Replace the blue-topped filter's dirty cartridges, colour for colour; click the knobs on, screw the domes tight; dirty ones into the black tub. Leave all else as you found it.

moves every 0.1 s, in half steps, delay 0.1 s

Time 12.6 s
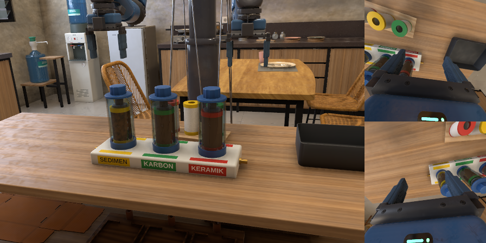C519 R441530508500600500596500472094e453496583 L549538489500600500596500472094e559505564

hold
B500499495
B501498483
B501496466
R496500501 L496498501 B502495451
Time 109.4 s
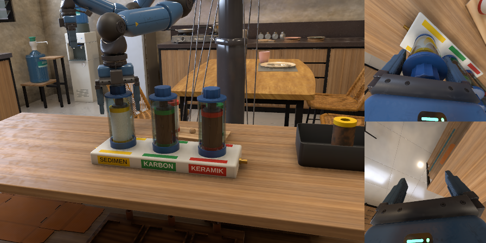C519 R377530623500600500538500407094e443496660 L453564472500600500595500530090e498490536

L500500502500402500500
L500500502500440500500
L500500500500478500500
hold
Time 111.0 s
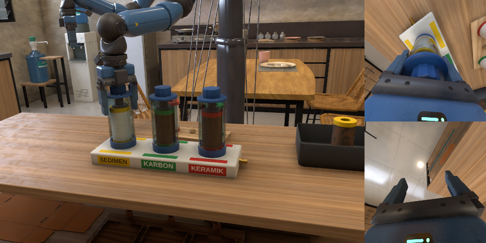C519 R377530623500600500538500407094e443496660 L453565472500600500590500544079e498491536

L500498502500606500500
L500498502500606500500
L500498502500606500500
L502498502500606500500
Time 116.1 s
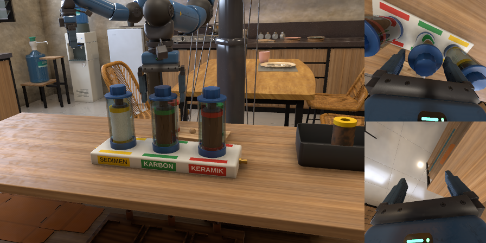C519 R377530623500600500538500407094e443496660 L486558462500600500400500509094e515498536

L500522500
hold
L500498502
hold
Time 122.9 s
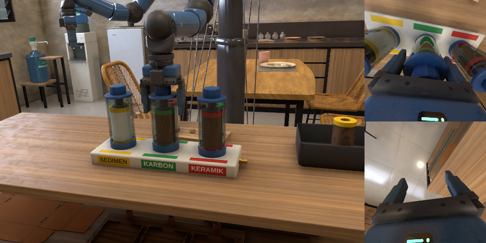C519 R377530623500600500538500407094e443496660 L485564462499600500592500461091e515498536

L500500500500606500500
L500500500500606500500
L500500500500606500500
L500498500500606500500
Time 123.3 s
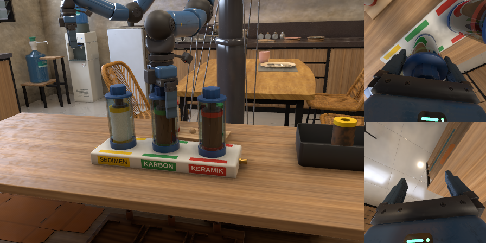C519 R377530623500600500538500407094e443496660 L486564462500600500535500406091e515498536

L500498500500598500500
L500498500500562500500
hold
hold
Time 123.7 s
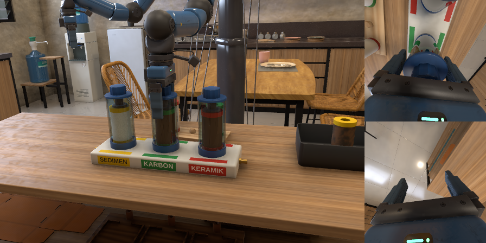C519 R377530623500600500538500407094e443496660 L486564462500600500470500405091e515498536

hold
L500500502500500500460
L500500502500500500460
L500500500500500500460
hold
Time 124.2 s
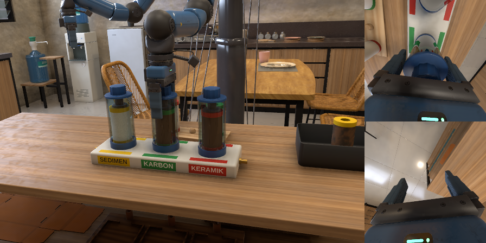C519 R377530623500600500538500407094e443496660 L486564462500600500468500405086e515498536

L500500500500500500460
L500500500500500500490
L500500500500476500490
L500498500500432500490
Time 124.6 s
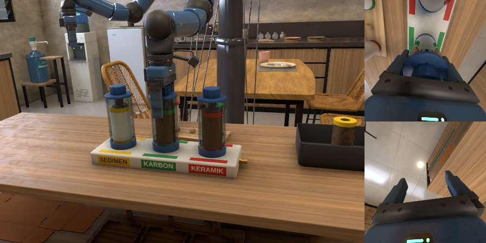C519 R377530623500600500538500407094e443496660 L486564462500600500471500404078e515498536

L500498502500404500500
L500498502500396500500
L500498502500394500500
L500498502500394500500
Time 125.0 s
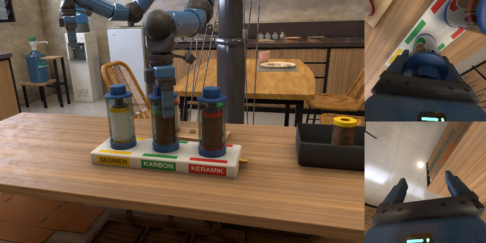C519 R377530623500600500538500407094e443496660 L486564462500600500540500408078e515498536

L500498502500394500500
L500498502500394500500
L500498502500394500500
L500498502500394500500
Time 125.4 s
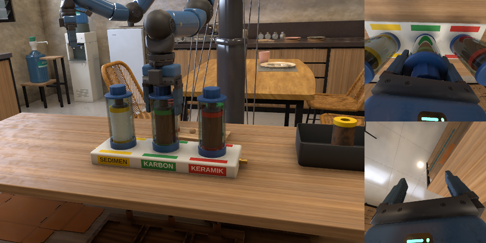C519 R377530623500600500538500407094e443496660 L486564462500600500594500466078e515498536

L500498502500392500500
L500498502500392500500
L500498502500394500500
L500498502500394500500
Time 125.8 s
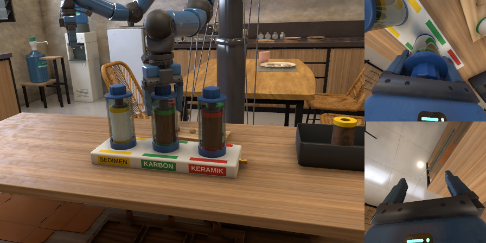C519 R377530623500600500538500407094e443496660 L486564462500600500589500545078e515498536

L500498502500394500500
L500498502500394500500
L500498502500394500500
L500498502500394500500
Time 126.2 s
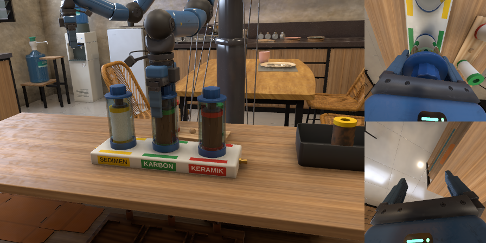C519 R377530623500600500538500407094e443496660 L486564462500600500529500596078e515498536

L500498502500394500500
L500498500500394500500
L500498500500392500500
L500498500500394500500
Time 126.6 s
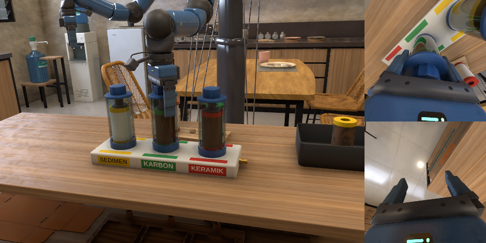C519 R377530623500600500538500407094e443496660 L486563462500600500451500587078e515498536

L500498500500418500500
L500498500500462500500
L500500500500490500500
hold
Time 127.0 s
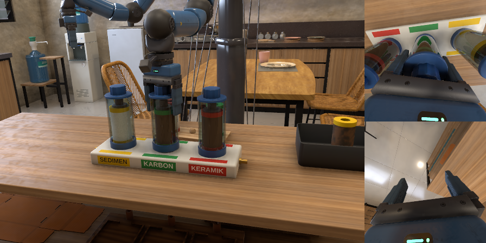C519 R377530623500600500538500407094e443496660 L486563462500600500417500555078e515498536

hold
L500500500500500500512
hold
hold
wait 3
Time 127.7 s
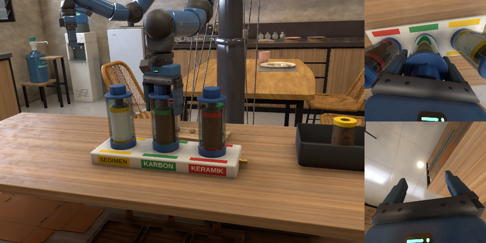C519 R377530623500600500538500407094e443496660 L486563462500600500416500555090e515498536

L500498500500524500500
L500498500500568500500
L500498502500598500500
L500500502500606500500
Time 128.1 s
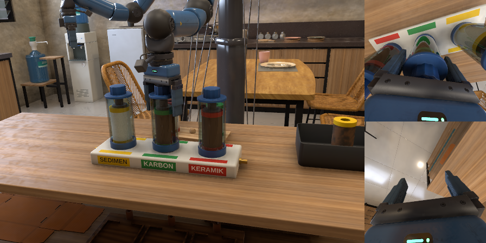C519 R377530623500600500538500407094e443496660 L486563462500600500432500573090e515498536

L500500500500606500500
L500500500500606500500
L500498500500606500500
L500500500500606500500
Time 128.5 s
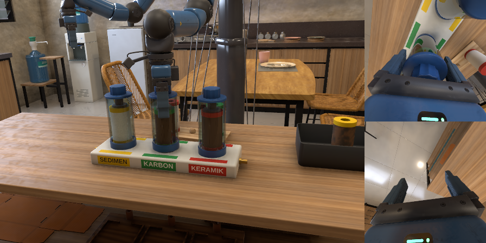C519 R377530623500600500538500407094e443496660 L486563462500600500505500600090e515498536

L502500500500606500500
L502498502500606500500
L500498502500606500500
L500500500500606500500
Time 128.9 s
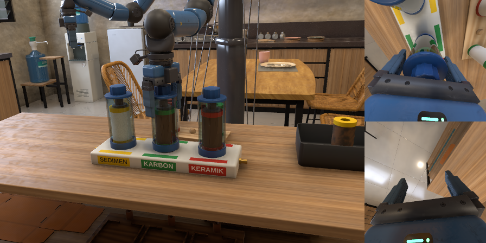C519 R377530623500600500538500407094e443496660 L486563462500600500576500565090e515498537

L500500500500606500500
L500500500500606500500
L500500500500606500500
L500498500500606500500
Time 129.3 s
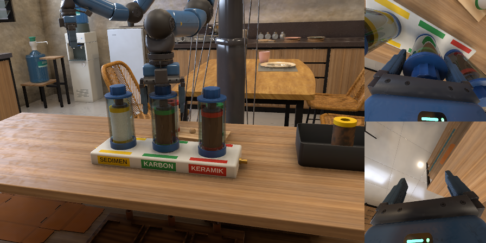C519 R377530623500600500538500407094e443496660 L486563462500600500599500490090e515498537

L500498500500606500500
L500500500500606500500
L502500502500606498500
L502498502500606498500
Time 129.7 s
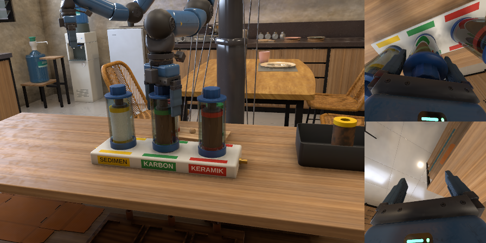C519 R377530623500600500538500407094e443496660 L485563462499600500561500421090e515498536

L500500500500606500500
L500500500500606500500
L500498500500582500500
L500498500500538500500
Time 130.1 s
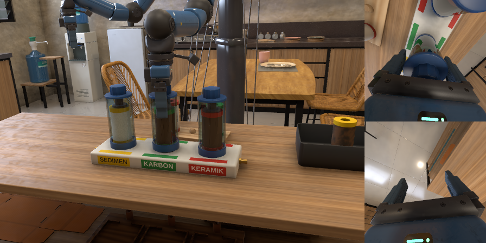C519 R377530623500600500538500407094e443496660 L486563462500600500485500401090e515498536

hold
L500500500500500500500
hold
L500500502500500500460
L500500502500500500460
L500498500500500500460
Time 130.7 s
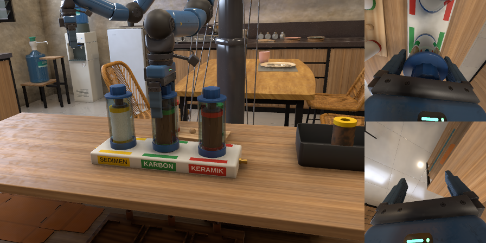C519 R377530623500600500538500407094e443496660 L486563462500600500468500405090e515498536

L500498500
L500500500500500500460
L500500502500500500490
L500500502500476500490
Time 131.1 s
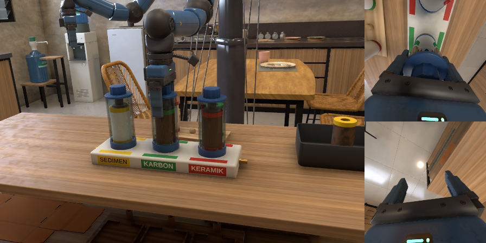C519 R377530623500600500538500407094e443496660 L486563462500600500468500405079e515498536

L502500500500432500490
L502500502500404500500
L500500502500396500500
L500500502500394500500
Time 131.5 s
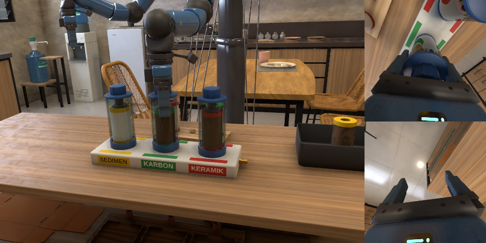C519 R377530623500600500538500407094e443496660 L486563462500600500521500402079e515498536

L500500502500394500500
L500500502500392500500
L500500502500392500500
L500500502500394500500
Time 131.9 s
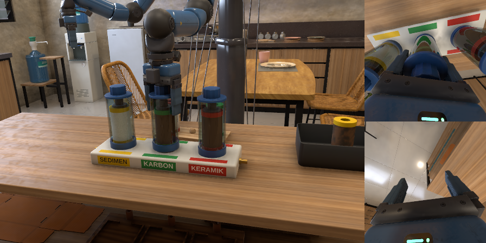C519 R377530623500600500538500407094e443496660 L486563462500600500585500448079e515498536

L500500502500394500500
L500500502500394500500
L500500502500394500500
L500500502500394500500
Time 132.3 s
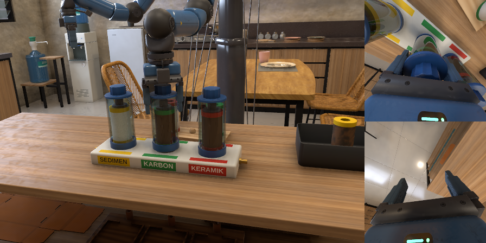C519 R377530623500600500538500407094e443496660 L486563462500600500597500526079e515498536

L500500502500392500500
L500500502500392500500
L500500502500394500500
L500500502500394500500
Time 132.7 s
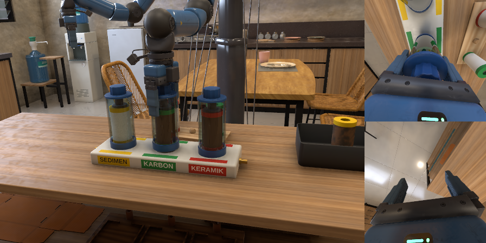C519 R377530623500600500538500407094e443496660 L486563462500600500548500588079e515498536

L500500502500394500500
L500500500500394500500
L500500500500394500500
L500500500500394500500
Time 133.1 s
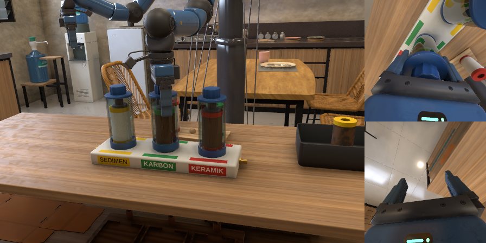C519 R377530623500600500538500407094e443496660 L486563462500600500469500595079e515498536

L500500500500394500500
L500500500500418500500
L500500500500460500500
hold
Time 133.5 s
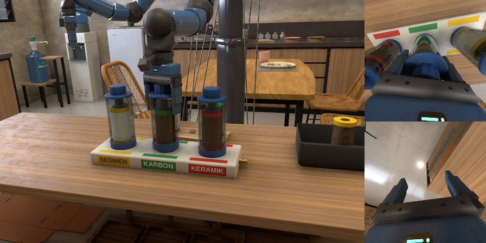C519 R377530623500600500538500407094e443496660 L486563462500600500417500556079e515498536

hold
L500500500500500500512
hold
hold
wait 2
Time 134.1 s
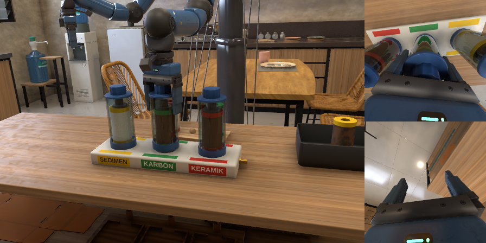C519 R377530623500600500538500407094e443496660 L486563462500600500416500555086e515498536

hold
L500498500500508500500
L500498500500546500500
L500500500500584500500
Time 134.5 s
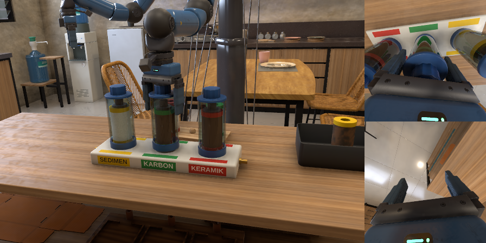C519 R377530623500600500538500407094e443496660 L486563462500600500418500557091e515498536

L500500500500602500500
L500500500500606500500
L500498500500606500500
L500498502500606500500
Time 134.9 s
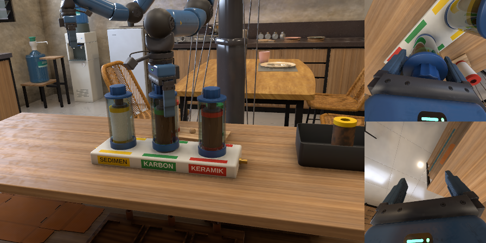C519 R377530623500600500538500407094e443496660 L486563462500600500475500597091e515498536

L500500502500606500500
L500500500500606500500
L502500500500606500500
L502500500500606500500
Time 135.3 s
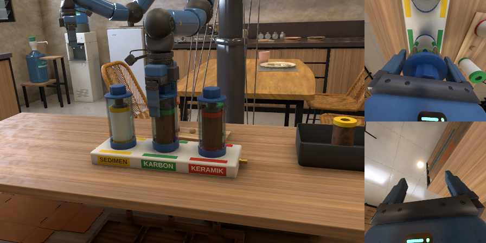C519 R377530623500600500538500407094e443496660 L485563462500600500553500585091e515498536

L500500500500606500500
L500498500500606500500
L500498502500606500500
L500500502500606500500
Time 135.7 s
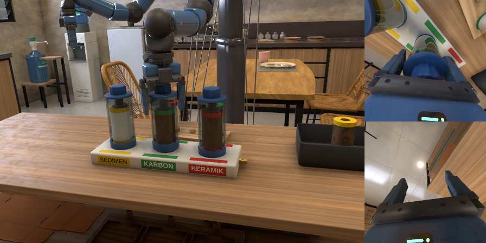C519 R377530623500600500538500407094e443496660 L486563462500600500598500520091e515498536

L500500500500606500500
L500498500500608500500
L500498500500606500500
L500500500500606500500
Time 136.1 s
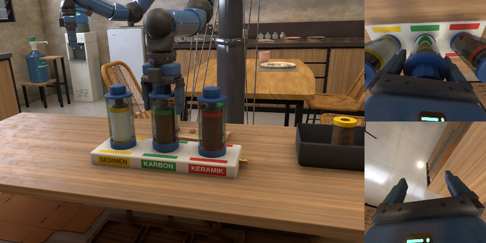C519 R377530623500600500538500407094e443496660 L486563462500600500582500443091e515498537

L500500500500606500500
L502500500500606500500
L502498500500606500500
L500498500500600500500
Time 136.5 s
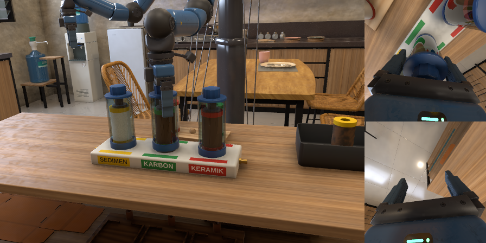C519 R377530623500600500538500407094e443496660 L486563462500600500516500401091e515498536

L500500502500562500500
L500500502
L500500500498502500500
hold
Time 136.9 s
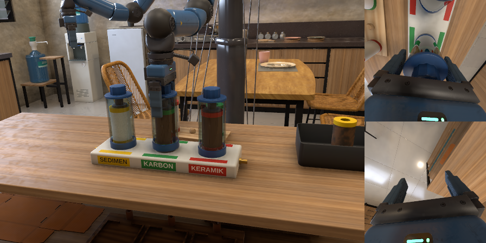C519 R377530623500600500538500407094e443496660 L486563462500600501468500405091e515498536

L500500502500500500500
L500498500500500500460
L500498500500500500460
L500498500500500500460
hold
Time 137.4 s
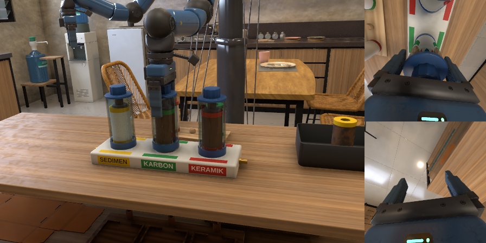C519 R377530623500600500538500407094e443496660 L486563462500600500468500405091e515498537

L500500500500500500460
L500500502500500500490
L502500502500492500490
L502500502500454500490
